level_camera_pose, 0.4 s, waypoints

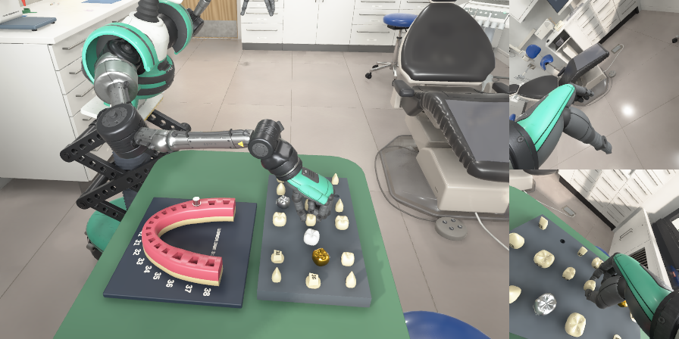R 122 535 628, 0 100 0, 100 0 -9, 7, tips 16 30 124, 16 61 125, 7 43 69, -10 40 61, -21 40 55. L 8 305 1630, 0 100 0, -99 0 11, 96, tips 15 12 123, 21 -106 124, 4 -106 125, -13 -107 122, -28 -104 102. Base. Camera 584, 0 55 84, 100 1 0
R530634407500600500600500491007t500500500i500500500m500500500r500500500l500500500 L502576658500600500401500511096t500500500i500500500m500500500r500500500l500500500 B500500500

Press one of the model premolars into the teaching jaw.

R529625407500600500600500494000t502519494i503481493m500500495r500500497l500501497
